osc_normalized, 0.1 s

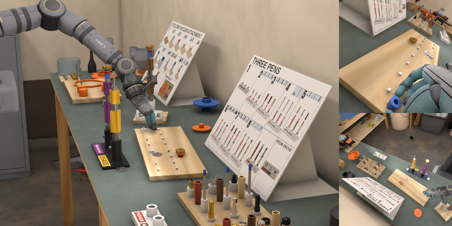R 581 -187 794, 30 -2 -95, -7 -100 0, 15, tips 14 20 91, 14 58 91, 6 37 62. Base. Camera 132 -1833 1339, 28 92 -28, 96 -29 -1

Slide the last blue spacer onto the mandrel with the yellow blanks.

[0.000, 0.000, 0.000, 0.000, 0.000, 0.000, 0.79, 0.000, 0.000, 0.000, 0.000, 0.000, 0.000, 0.000, 0.000, 0.000, 0.000, 0.000, 0.000]
